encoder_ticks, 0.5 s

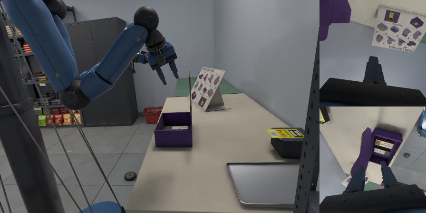R joints 10 8 127 26 -113 -81, 494 -198 1126, 39 35 -85, -92 14 -36, 40. L joints 11 -5 126 21 -56 -20, 574 244 1157, 92 -12 -37, 13 99 1, 0. Torso joints 806. Base. Camera 270 -861 1222, 24 93 -28, 96 -28 -9
2159,2139,3498,2346,765,1131,40,2177,1994,3482,2290,1407,1823,0,806,0,0,2048

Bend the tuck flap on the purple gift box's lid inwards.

2162,2138,3501,2348,763,1130,40,2175,1992,3485,2288,1406,1825,0,806,71,71,1884
